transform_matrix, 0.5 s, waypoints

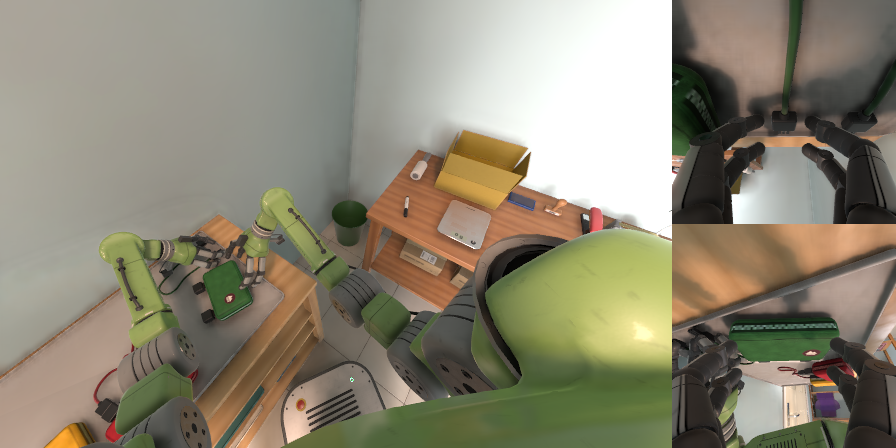R 498 125 86, -14 63 -77, -97 -22 0, 103, tips 18 -60 146, 18 59 146, -18 59 146, -18 -59 146. L 638 217 29, 28 -53 -80, 88 47 0, 44, tips 18 30 146, 18 -30 146, -18 -30 146, -18 30 146. Base. Head -22 52. Camera 104 -27 704, 57 -23 -79, -37 -93 0
right matrix: 0.172 -0.975 -0.144 0.498 -0.747 -0.224 0.626 0.125 -0.643 0.000 -0.766 0.086; gripper: 0.103; thumb: 0.018 -0.060 0.146; index: 0.018 0.059 0.146; middle: -0.018 0.059 0.146; ring: -0.018 -0.059 0.146
left matrix: -0.378 0.882 0.281 0.638 0.704 0.471 -0.531 0.217 -0.601 -0.003 -0.799 0.029; gripper: 0.044; thumb: 0.018 0.030 0.146; index: 0.018 -0.030 0.146; middle: -0.018 -0.030 0.146; ring: -0.018 0.030 0.146
base: 0.000 0.000 0.000
head: -0.378 0.905

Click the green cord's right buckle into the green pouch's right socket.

right matrix: 0.165 -0.976 -0.139 0.498 -0.749 -0.216 0.627 0.125 -0.642 0.001 -0.767 0.086; middle: -0.018 0.060 0.146; ring: -0.018 -0.060 0.146
left matrix: -0.379 0.882 0.280 0.638 0.705 0.471 -0.530 0.218 -0.600 -0.004 -0.800 0.028; gripper: 0.022; thumb: 0.018 0.018 0.147; index: 0.018 -0.019 0.146; middle: -0.018 -0.018 0.146; ring: -0.018 0.018 0.146
